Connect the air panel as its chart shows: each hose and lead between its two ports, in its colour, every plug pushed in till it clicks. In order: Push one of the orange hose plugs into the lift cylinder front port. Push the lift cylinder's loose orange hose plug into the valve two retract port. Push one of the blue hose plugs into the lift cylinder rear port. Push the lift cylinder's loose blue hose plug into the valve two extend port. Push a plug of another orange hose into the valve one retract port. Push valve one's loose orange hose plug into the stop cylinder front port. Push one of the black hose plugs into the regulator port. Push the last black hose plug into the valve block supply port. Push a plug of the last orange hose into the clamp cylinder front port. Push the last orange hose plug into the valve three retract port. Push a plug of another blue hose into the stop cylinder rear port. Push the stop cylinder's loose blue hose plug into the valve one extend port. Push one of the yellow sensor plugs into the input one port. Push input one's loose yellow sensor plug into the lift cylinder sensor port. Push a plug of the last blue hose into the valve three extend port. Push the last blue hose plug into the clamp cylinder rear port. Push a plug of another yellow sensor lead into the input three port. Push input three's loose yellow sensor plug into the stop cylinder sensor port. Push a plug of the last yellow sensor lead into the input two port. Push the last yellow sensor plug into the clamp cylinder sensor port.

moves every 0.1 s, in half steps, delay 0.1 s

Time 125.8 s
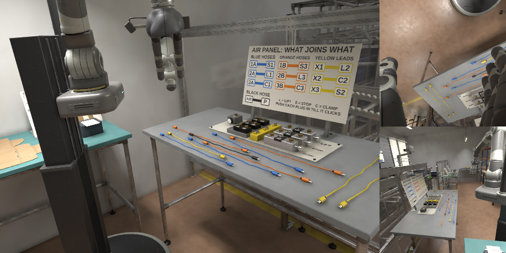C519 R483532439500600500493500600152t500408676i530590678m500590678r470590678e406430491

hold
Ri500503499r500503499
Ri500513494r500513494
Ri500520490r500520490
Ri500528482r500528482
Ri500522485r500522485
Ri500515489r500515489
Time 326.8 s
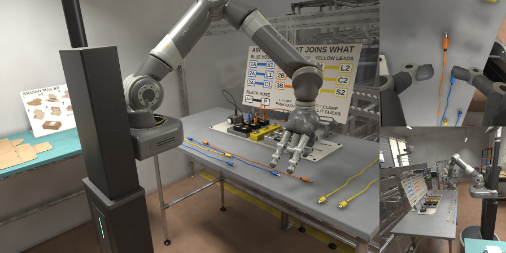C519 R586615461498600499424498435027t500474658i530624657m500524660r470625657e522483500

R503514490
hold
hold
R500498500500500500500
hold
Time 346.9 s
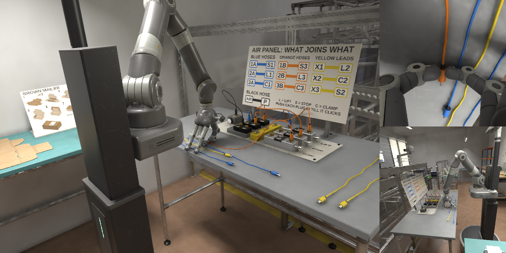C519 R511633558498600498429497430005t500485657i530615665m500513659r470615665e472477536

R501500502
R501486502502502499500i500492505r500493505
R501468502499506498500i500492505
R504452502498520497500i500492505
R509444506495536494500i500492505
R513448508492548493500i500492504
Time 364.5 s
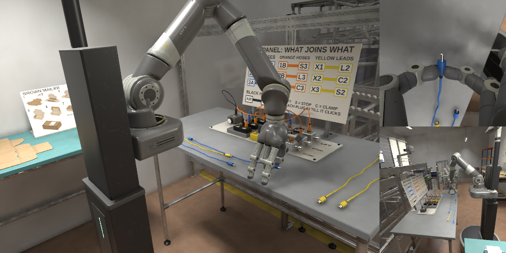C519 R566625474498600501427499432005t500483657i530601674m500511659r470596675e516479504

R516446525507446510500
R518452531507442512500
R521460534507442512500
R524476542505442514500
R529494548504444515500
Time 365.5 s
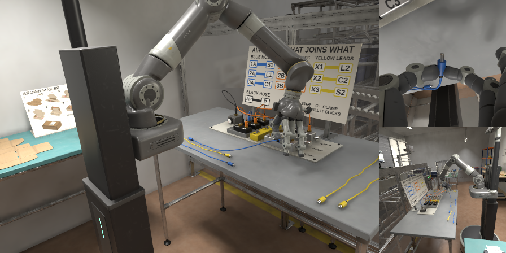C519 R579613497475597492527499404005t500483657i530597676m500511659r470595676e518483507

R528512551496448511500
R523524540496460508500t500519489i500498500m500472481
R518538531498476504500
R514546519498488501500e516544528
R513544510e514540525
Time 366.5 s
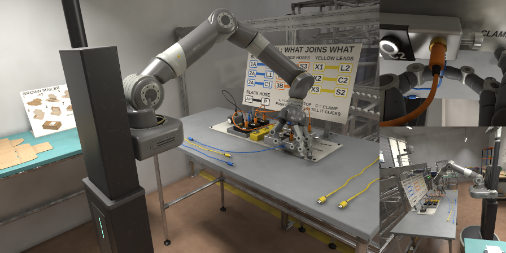C519 R588625510474594480561500421005t500483657i530594676m500511659r470595676e527501519

R509482508510500487500
R513480510512500483500t500519488m500470479
R517478512514500482500
R519476516514500482500
R519480516514502482500t500520487m500468477
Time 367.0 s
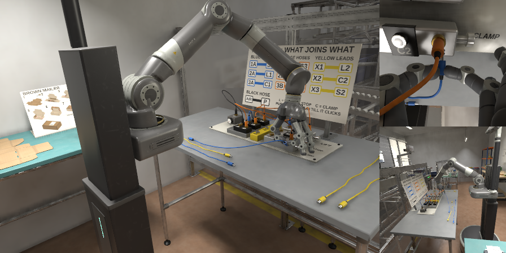C519 R590621512486599490561500421005t500483659i530594676m500512662r470595676e522493516

R516486515512502483500
R514490512511500484500
R511492512509500488500
R508492507507500492500
R505480504504502495500t500521486m500468475
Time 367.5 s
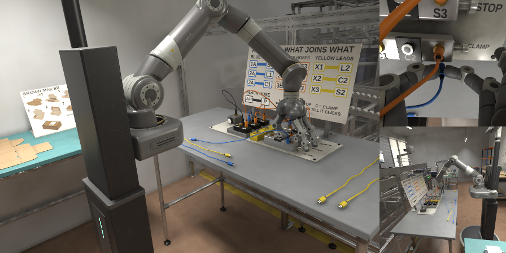C519 R593618514499600499561500421005t500483659i530594676m500512662r470595676e518486513

R504464505502508499500
R502444509500522500500
R502430509500538503500
R500426510499550506500
R501428512498558507500
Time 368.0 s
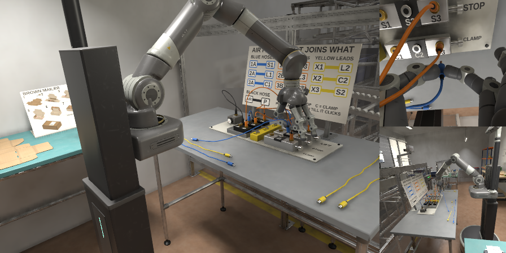C519 R594604516499600500542500409005t500483659i530594676m500512662r470595676e513481512

R502430513498562507500
R502428516499562506500
R501428514499560506500
R502432516500560507500
R502438523502560506500
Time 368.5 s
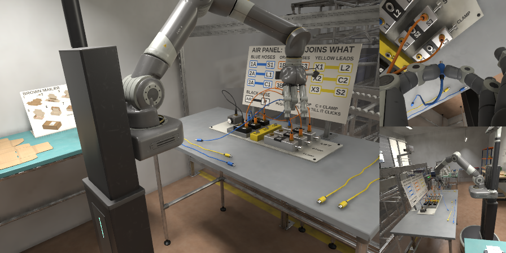C519 R594584520494600501485500401005t500483659i530594676m500512662r470595676e508477513

R503448530502560506500
R502468546503560508500
R504488559505560506500
R506498568504560505500
R504500569504560505500
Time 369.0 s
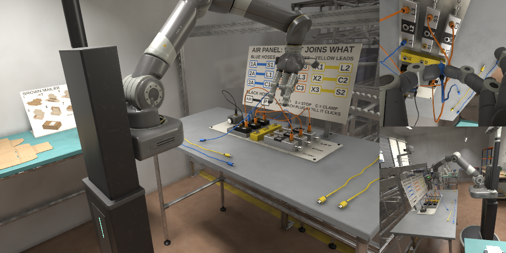C519 R595575533492599508433500426005t500484659i530595676m500512662r470595676e507478515

R502508563505562504500
R502520553504562502500
R502540536506560501500
R500558520506560501500
R499570508506558501500
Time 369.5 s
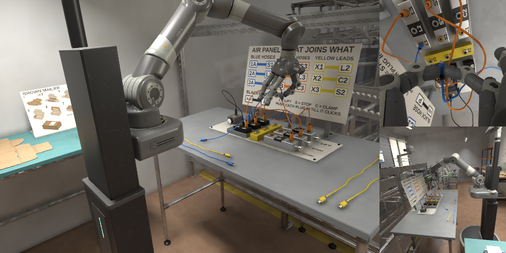C519 R596581547496599516403500476005t500484659i530595676m500512662r470595676e506482522

R499574506506552501500
R499580506504538499500
R499584506503522498500
R499576506
R500562503499502498500
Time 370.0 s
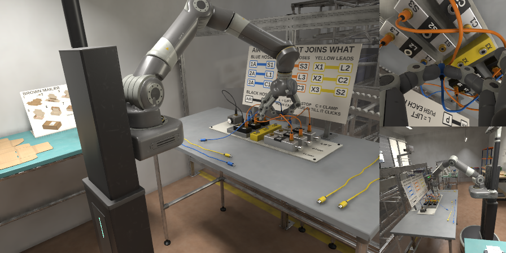C519 R596603549502598520401500513005t500484659i530595676m500512662r470595676e507488528

R498544501
R498524501
R500510500
hold
hold
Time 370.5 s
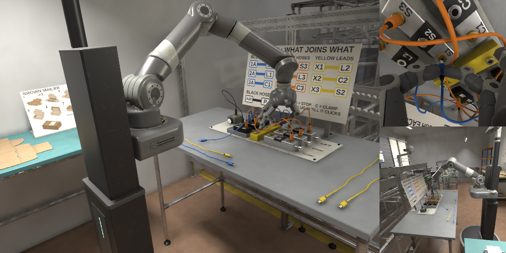C519 R596611549503598519401500513005t500484659i530595676m500512662r470595676e510493531

hold
hold
R499502498506500505500
R500506497513500510500
R502508496
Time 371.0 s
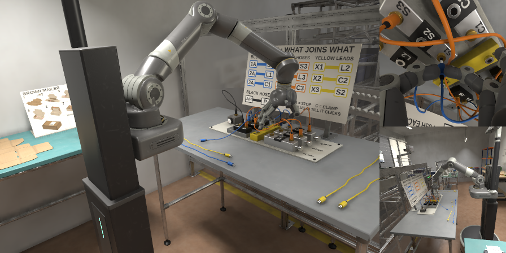C519 R596612549501597522401498513005t500484659i530595676m500512662r470595676e511493530

R500510497
R497512502
R498512501
R502508499501500502500
hold
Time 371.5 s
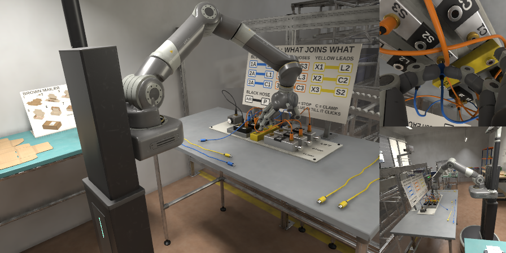C519 R596614549499597525401495513005t500484659i530595676m500512662r470595676e514494528

hold
R499512498
R499518498
R500522500
R500522500
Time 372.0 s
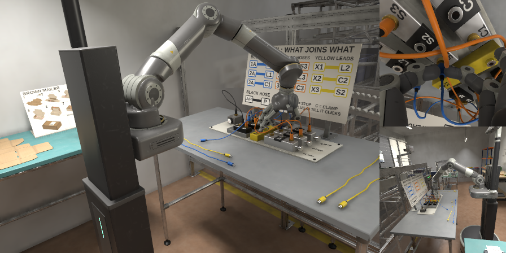C519 R596615549498597526401495513005t500484659i530595676m500512662r470595676e515495528

R499526498
R499528498
hold
hold
R498508501
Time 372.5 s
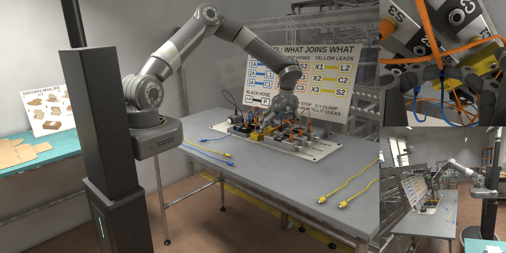C519 R596617549499597526401495513005t500484658i530595676m500513662r470595676e515496528

R498502501
R498500501
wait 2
Rt500519488i500503499m500470478r500503499
R498498501t500509493i500514493m500484487r500514493
Rt500498499i500518490m500501496r500519489
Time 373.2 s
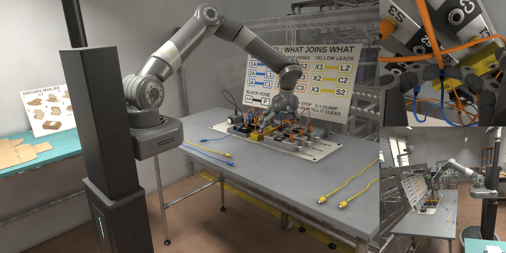C519 R596617549498597525401495513005t500484659i530596675m500512662r470596675e515496529

Rt500494500i500522486m500508498r500521487
R500496500t500494500i500519487m500509498r500518487
Rt500494499i500513490m500509500r500512490
Rt500497499i500508493m500503500
Rt500499500i500505495
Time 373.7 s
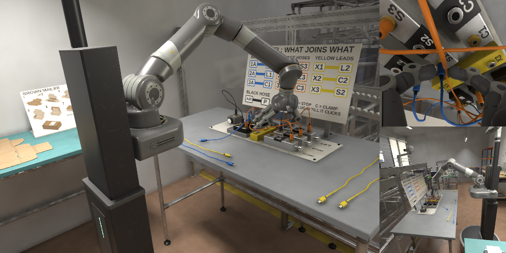C519 R596616549498597525401494513020t500477658i530623659m500521659r470622659e515495529

R502500499t500501500i500504496
Ri500503497
hold
R499498498i500501499
R498484494i500501500
R497466490
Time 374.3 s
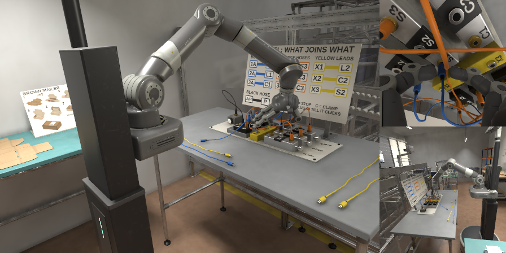C519 R596616549498597525401494513019t500478658i530626655m500520660r470624657e515495528

R495444484i500500501
R493428480i500499501
R494420485i500499501
R494422489
R495436494
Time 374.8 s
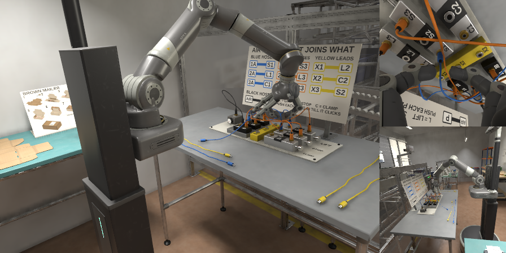C519 R595600545499597526401495513019t500478658i530624658m500520660r470624657e509486524

R495456496
R496478498
Ri500505495
Ri500502498
hold
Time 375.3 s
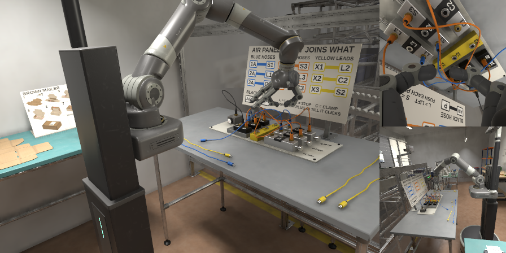C519 R594590544498597525401495513019t500478658i530624658m500520660r470624657e506481522

hold
R496486501499494498500t500496500m500504500
R494468502499488498500
R484448505497478500500
R473436508494468499500
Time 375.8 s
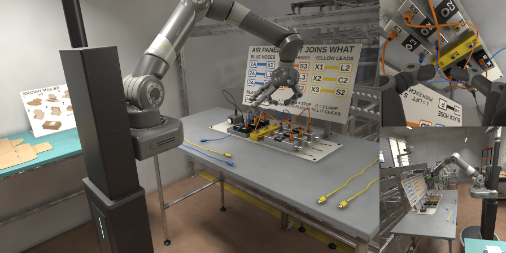C519 R593587544498597525400495509024t500476658i530623658m500523660r470624657e505480521

R452446513494462499500
R432460519494458499500
R414480522492456499500
R402494526492458499500
R398500526493458498500
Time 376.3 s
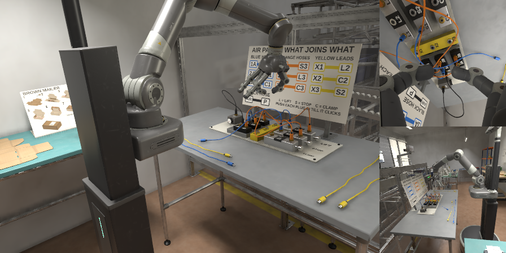C519 R578575548492598517404497472027t500474658i530623658m500524660r470624657e493471519

R396500525493456498500
R396498525493458498500
R398500526495458496500
R395500526496458498500
R396500525495458496500
